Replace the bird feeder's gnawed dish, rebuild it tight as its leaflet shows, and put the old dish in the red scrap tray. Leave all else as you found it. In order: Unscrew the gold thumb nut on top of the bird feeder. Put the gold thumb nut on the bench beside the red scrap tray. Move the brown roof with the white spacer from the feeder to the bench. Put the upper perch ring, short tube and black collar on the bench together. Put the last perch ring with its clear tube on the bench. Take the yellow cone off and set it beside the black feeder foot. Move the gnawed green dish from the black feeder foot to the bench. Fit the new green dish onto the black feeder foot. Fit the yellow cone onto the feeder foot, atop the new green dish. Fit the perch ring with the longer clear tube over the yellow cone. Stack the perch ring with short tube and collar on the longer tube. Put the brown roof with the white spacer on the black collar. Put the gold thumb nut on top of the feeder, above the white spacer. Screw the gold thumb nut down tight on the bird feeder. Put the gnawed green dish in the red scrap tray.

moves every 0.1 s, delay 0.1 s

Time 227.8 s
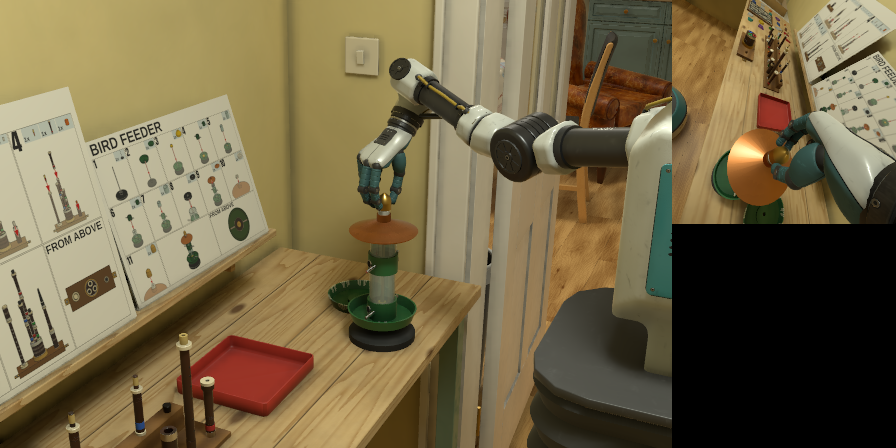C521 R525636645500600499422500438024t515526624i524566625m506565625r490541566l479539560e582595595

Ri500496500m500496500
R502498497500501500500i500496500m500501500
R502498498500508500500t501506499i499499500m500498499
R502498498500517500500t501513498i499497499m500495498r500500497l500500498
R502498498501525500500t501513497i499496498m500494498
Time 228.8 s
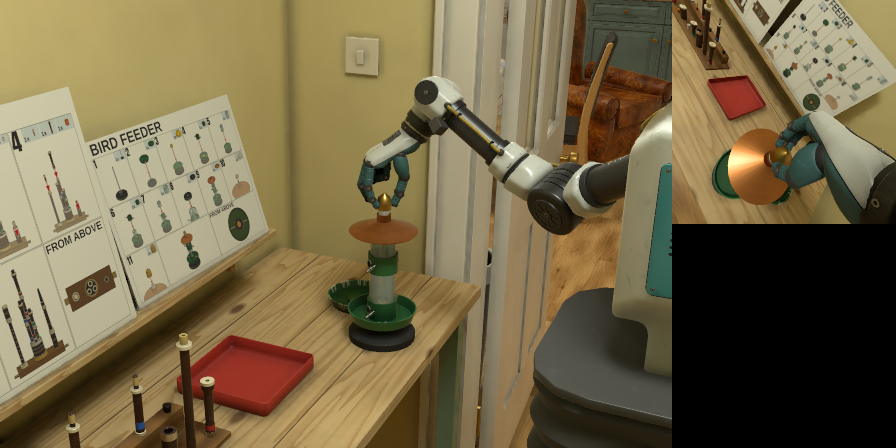C521 R526636645500600500401500514020t515529624i524563625m506564625r490540561l479540555e600620591

R500498498500555500500i499492498l500500498
R500498498500556500500r500501497l500500498
R501498498500557500500
R501498498500557499500
R501498498500557499500r499501499l500501499
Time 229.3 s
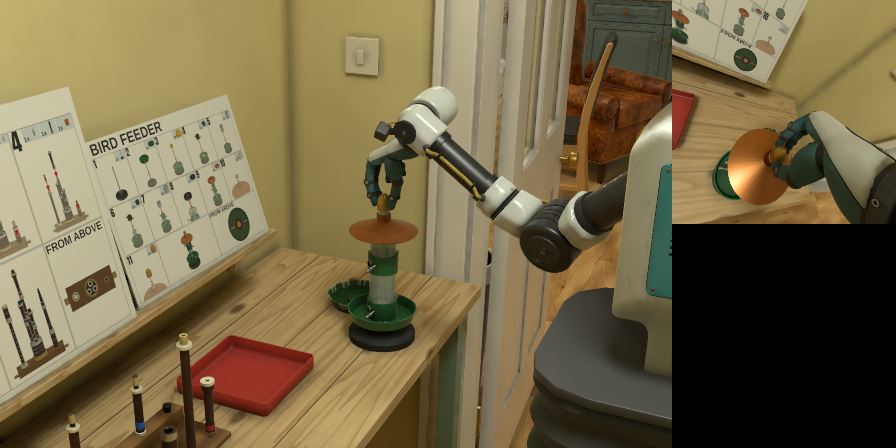C521 R526636645498600499456500590020t515529624i524563625m507564625r490541557l479540552e589629577

R501498498500557499500
R501498497500556499500
R501498497500555498500t500514496r500501499l500501499
R501498497500552498500
R501498497500548499500
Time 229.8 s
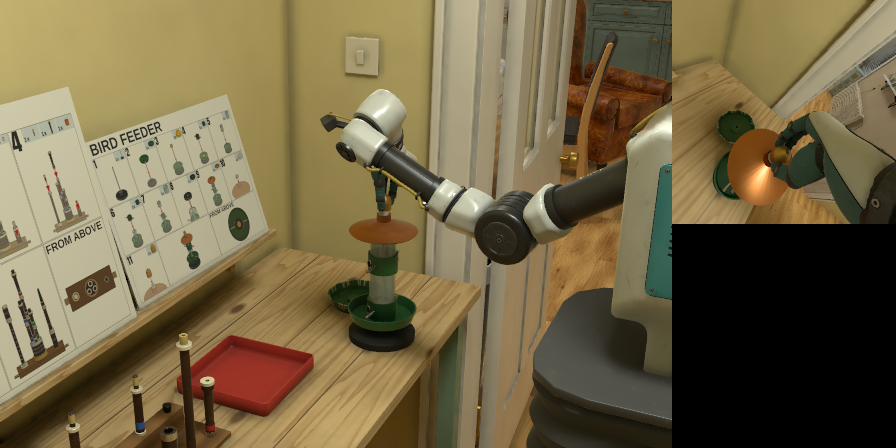C521 R525636645499600500548500588020t515529624i524563625m507564625r490542556l478541551e569617571

R501498497500540499500
R501498497500530499500
R501498497499516500500
hold
hold
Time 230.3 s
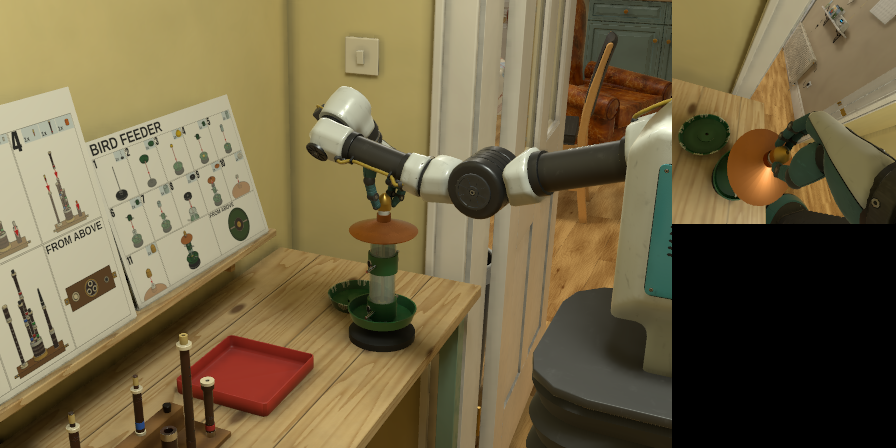C521 R525636645499600500581500559020t515529624i524563625m507564625r490543556l478541551e561602573

Rt500513497i498494498m499492498
R501498497500497500500t500506499i499497499m500497499
R501498497500487500500t500499500i500501500m500501500
R501498497500474500500t500498500i501502500m500503500
R501498498500461500500t499496500i500504500m500504500
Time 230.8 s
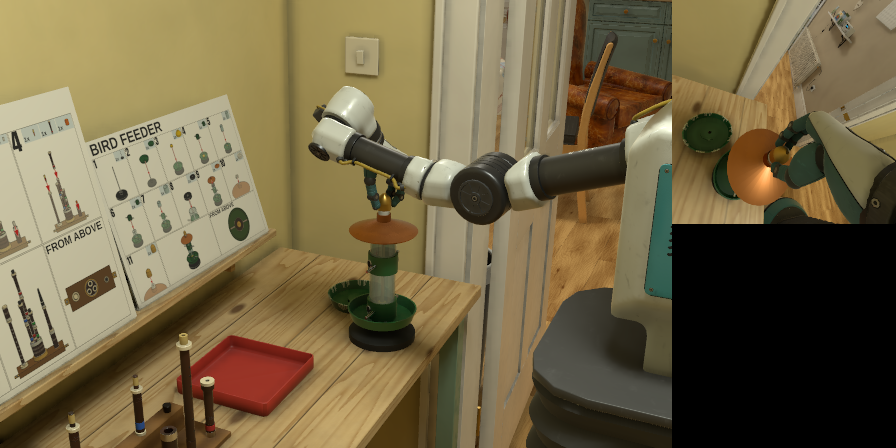C521 R526636645499600500570500571024t516527624i524565625m507565625r490543556l478541551e564609572

R501498498500455500500t499496500m500504500
R501498499500450500500t500498500i500502500
R500498499500446500500
R500498499500445500500i500502500m500501500r500500501l500500501
R500498498501444500500r500500503l500499503
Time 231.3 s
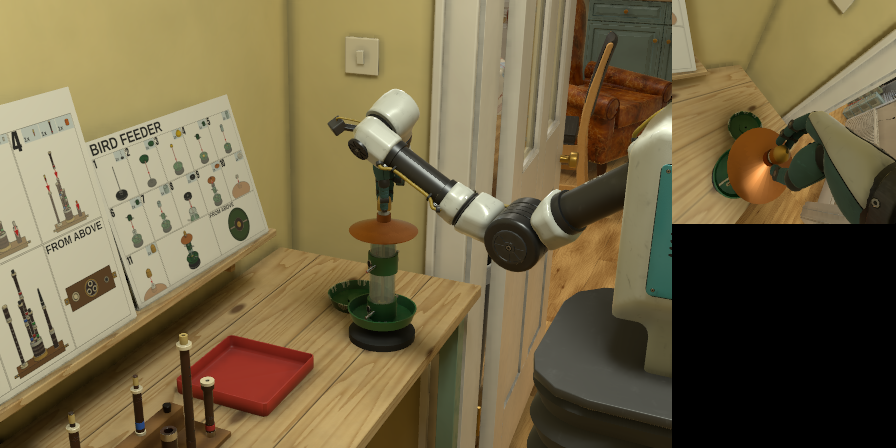C521 R526636645500600499490501599030t515524624i525569625m507569625r490543556l478541551e580626573

R501498498500444501500m500501500r500499504l501497504
R501498498500444501500r500498507l501498505
R501498499499444501500r500500504l500499503
R500498499499444500500t500499500i499500500r500501503l500500502
R500497499499445500500r500500502l501500502
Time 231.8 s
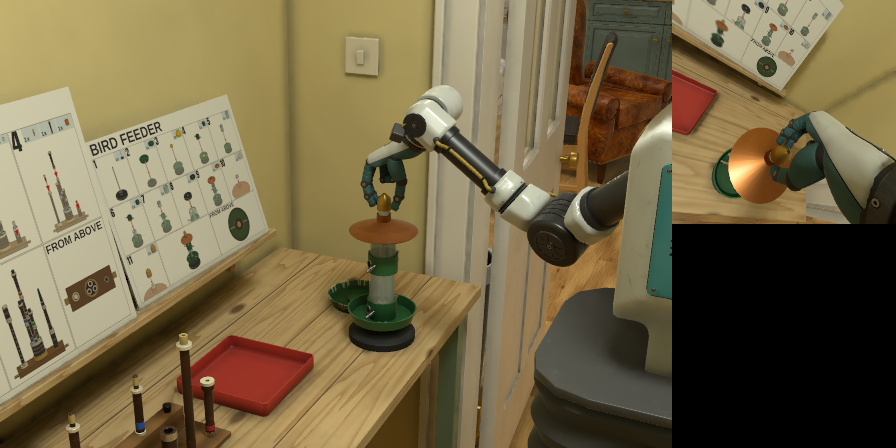C521 R526637644501600500412501547031t515524624i524570625m507570625r490542563l478539557e599625586

R500497499499445501500r500500502l501500502
R500498499499449501500
R501497499499454501500r500499501l500500502
R501497498499458501500r500499501l500500501
R501497498500464501500
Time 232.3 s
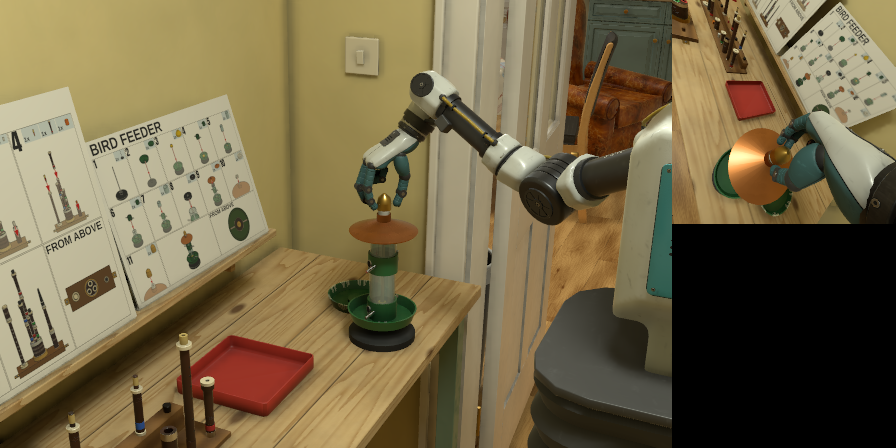C521 R526636645500600500407500464032t515523624i523570625m507570625r490541565l479539559e591609594

R500498498500471500500
R501498498500479500500
R501497497
hold
hold
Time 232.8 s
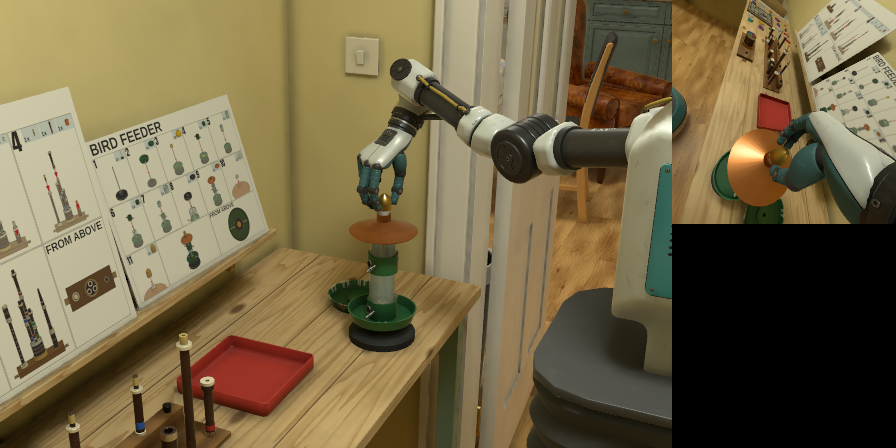C521 R525636645500600499422500438032t515523624i523570625m507570625r490541566l479539559e582596595

Rt500505500i500495500m500495500
R501498497500500500500
Ri500495500m500495500
Rt500504500i500495500m500495500
Rt500499500i500495500m500495500
R501498498501501500500i500497500m499500500
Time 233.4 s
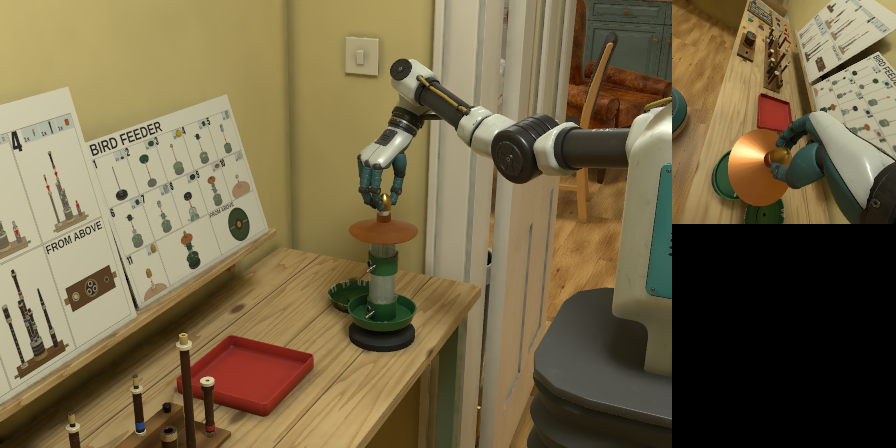C521 R525636645500600499422500438022t515527625i524563626m507564626r490541566l479539559e582596595

R501498498501509500500t500507498i500498499m499497498
R502498499500518500500t501516496i499496498m500495497r500500497l500500498
R502498498500526500500i499495498m500494498l501500497
R501498498500534500500t502512497r500500497
R501498497500540500500t502512497i499494498r500500497l501501497
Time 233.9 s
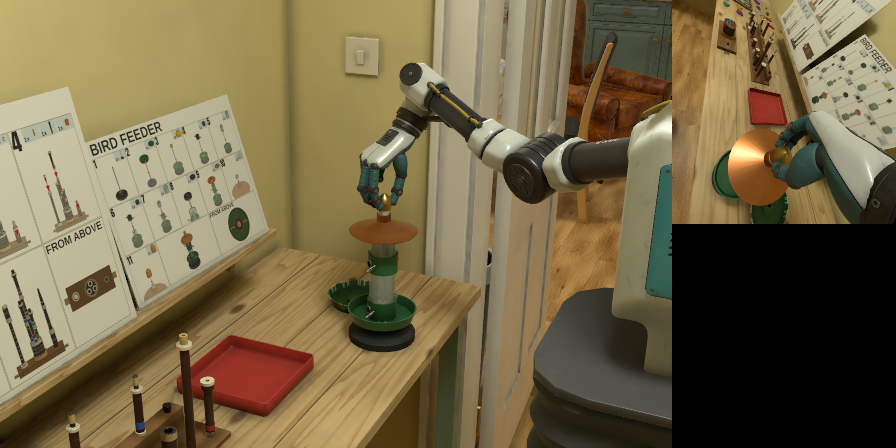C521 R526636645500600500408500461020t515528624i524563625m506564625r490541563l479539557e592610594

R501498497500546500500m500493497
R501498497500550500500t502514497i499493498m500492497r500500497l500500498
R500498498500554500500t502516496i499492498m500491497r500500497l500500498
R500498498500555500500l500501498
R500498498500556500500t503515495m499490496r500501498l500501498
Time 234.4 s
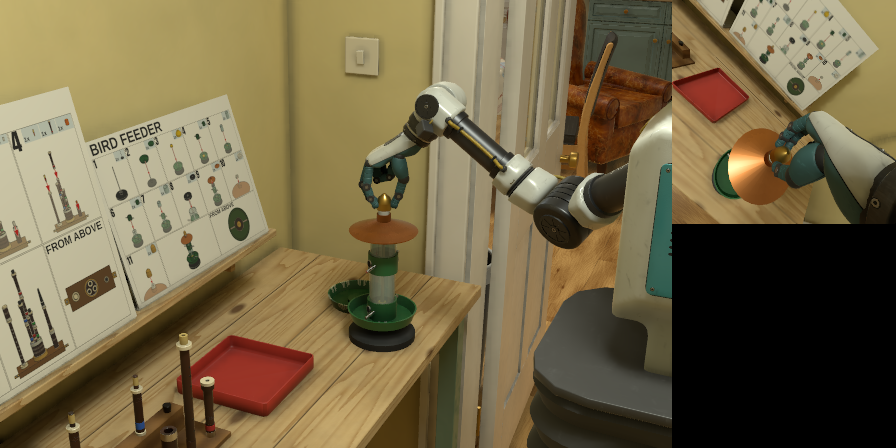C521 R526636645500600499410500543020t515529624i524563625m507564625r490541559l479540553e599625586

R501498498500556500500r500501498
R501498498500556499500
R501498498500556499500i498491497r499501499l500501499
R500498497500557498500
R500498497500557498500
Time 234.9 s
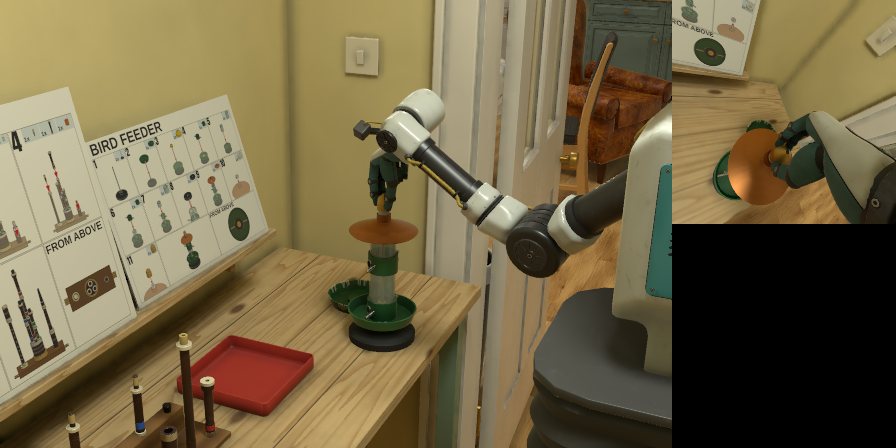C521 R526637645498600500485500599019t516529624i524563625m506564625r490542557l478541551e580627572

R501498497500556498500
R501498497500552499500
R501498497500547499500t500516495m500492497r500501499
R501497497499539499500
R501497497499528499500
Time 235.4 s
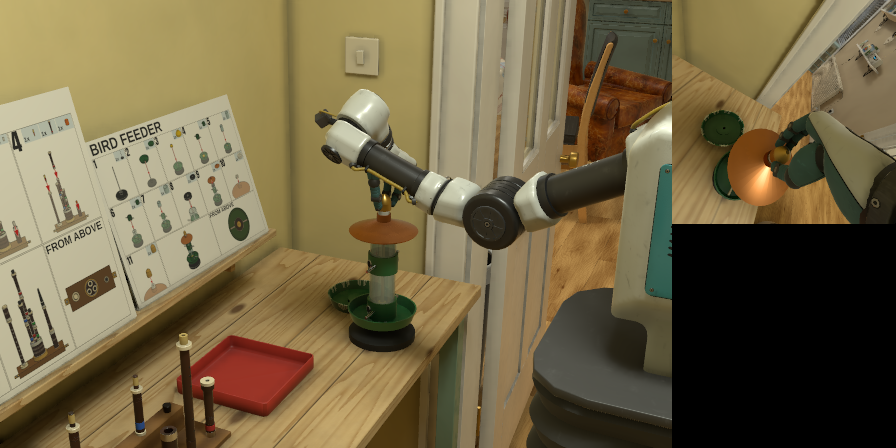C521 R525637645499600501568500573019t516529624i524563625m506563625r490543556l478541551e564608572

R501497497500515500500
hold
hold
Rt500513497i499493498m500493498
R501498497499497500500t500506499i499497499m500497499
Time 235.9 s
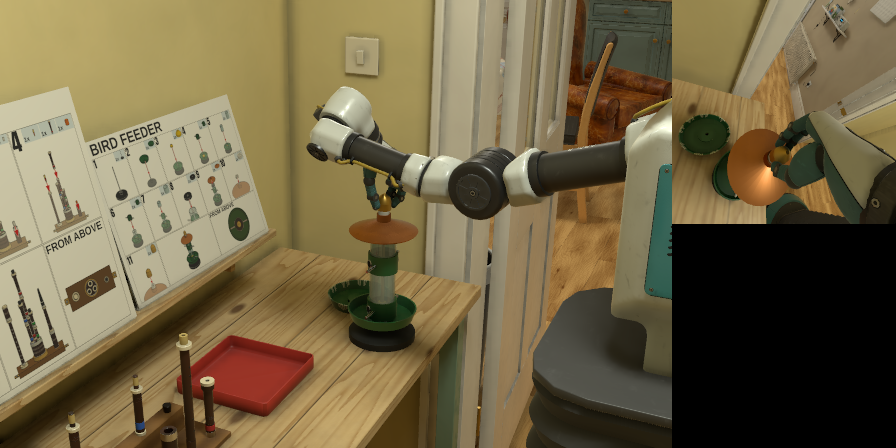C521 R525637645499600501581500559019t516529624i524563625m506563625r490543556l478541551e562603573

R501498497499487500500t500499500i500501500m500501500
R501498497500474500500t500497500i500503500m500503500
R501498497500462500500t499495500i500504500m500505500
R501498498500454500500i500503500
R501498499500450500500t500498500
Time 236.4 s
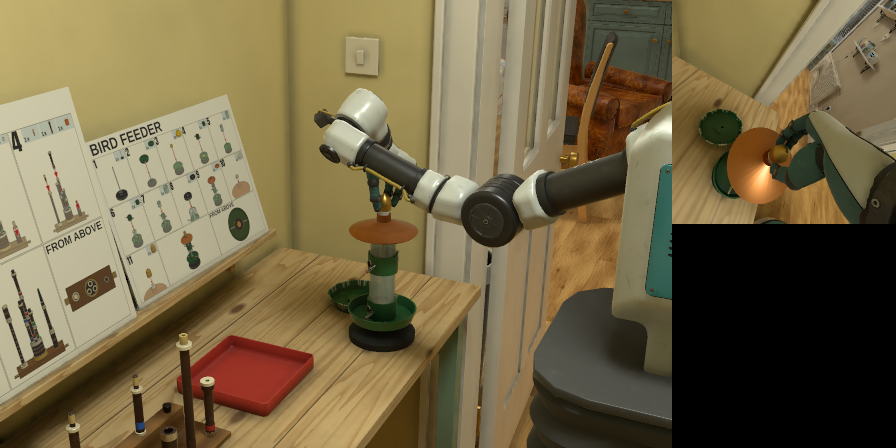C521 R526637644499600500544501590029t516524624i524568626m506568625r490543556l478541551e570618571

R500498500501447500500
R500498499501445500500i500502500m500501500r500500501l500500501
R501498499500443500500t499500500r500498504l500500503
R501498498500443500500m500501500r500499503l500499503
R501498499500443501500m500501500r500498506l501498505
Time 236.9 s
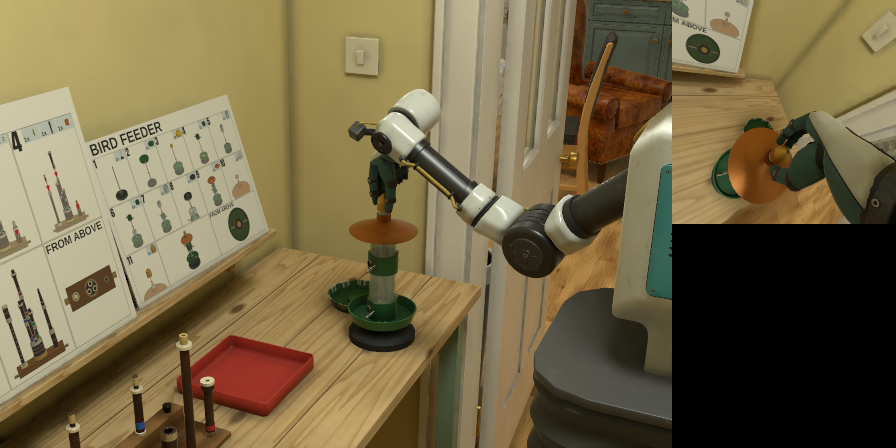C521 R526637645500600500452500588032t516523624i524570626m506570625r490541559l478541554e589629577

R500498498499444501500
R500498499499444500500r500500504l500500503
R500497499499445501500r500500502l500500502
R500497499499445501500r500500502
R501497499499449501500r500500502
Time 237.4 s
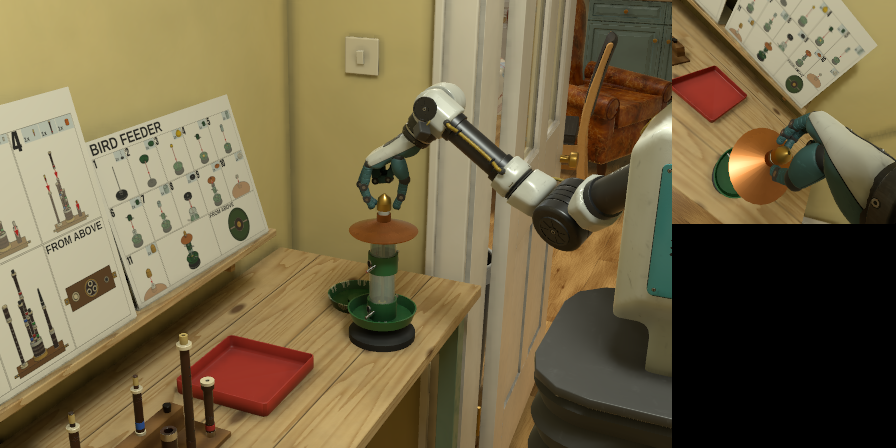C521 R526637644501600500400501510032t515523624i524570626m506570625r490540565l478539558e599619591

R501497499499454501500l501500501
R501498499499458500500r500500501
R500498498500464500500
R500497498500471500500
R501497497500480500500
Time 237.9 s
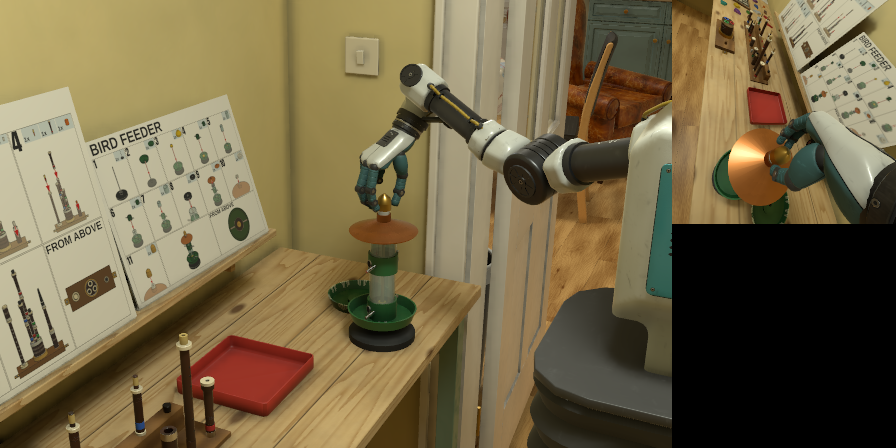C521 R525637645501600499417500445032t515523624i524570626m506570625r490540566l479539559e584600595

R502497497500490500500
R502498497
R502497498501500500500
hold
hold
